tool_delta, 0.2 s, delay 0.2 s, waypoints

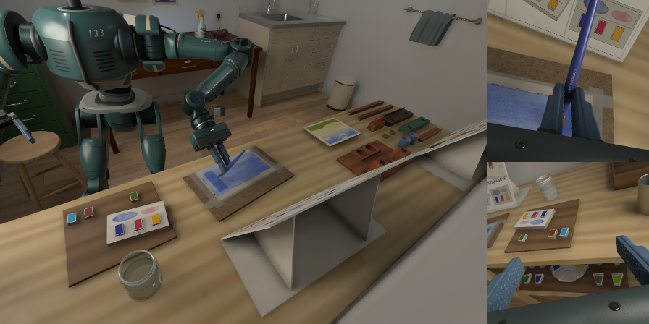R -565 388 442, 72 38 -57, -66 14 -74, 110. L -18 446 495, 51 59 -62, -77 -1 -64, 11. Base. Camera 531, 5 65 76, 100 -7 0

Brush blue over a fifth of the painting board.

R500500500 L524493538500500500489 B501500500
